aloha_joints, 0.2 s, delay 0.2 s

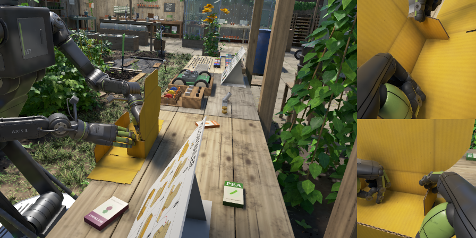R joints 7 46 -34 109 37 -21 53, 460 -137 61, 20 69 -70, 97 -5 24, 96, tips 14 -20 119, 21 113 119, 7 115 120, -13 114 117, -28 110 98. L joints 33 14 -45 82 42 -50 -13, 523 -19 14, 11 -14 -98, -63 75 -18, 0, tips 21 -44 80, 19 -39 120, 7 -44 74, -10 -40 66, -23 -39 60. Torso joints 443. Base. Camera 763 -1017 514, -8 93 -37, 99 11 5
[0.570, 0.239, -0.784, 1.424, 0.725, -0.877, -0.219, 0.00, 0.021, -0.044, 0.080, 0.019, -0.039, 0.120, 0.007, -0.044, 0.074, -0.010, -0.040, 0.066, -0.023, -0.039, 0.060, 0.114, 0.803, -0.591, 1.895, 0.648, -0.362, 0.919, 1.00, 0.014, -0.020, 0.119, 0.021, 0.113, 0.119, 0.007, 0.115, 0.120, -0.013, 0.114, 0.117, -0.028, 0.110, 0.098, 0.443, 0.000, 0.000, 0.000]

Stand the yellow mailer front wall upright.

[0.560, 0.237, -0.792, 1.392, 0.724, -0.862, -0.236, 0.00, 0.021, -0.045, 0.080, 0.016, -0.045, 0.123, 0.007, -0.044, 0.074, -0.010, -0.040, 0.066, -0.023, -0.039, 0.060, 0.072, 0.744, -0.556, 1.876, 0.577, -0.375, 0.934, 1.00, 0.013, -0.019, 0.118, 0.021, 0.113, 0.119, -0.005, 0.111, 0.122, -0.011, 0.113, 0.118, -0.028, 0.112, 0.097, 0.442, 0.000, 0.000, 0.000]
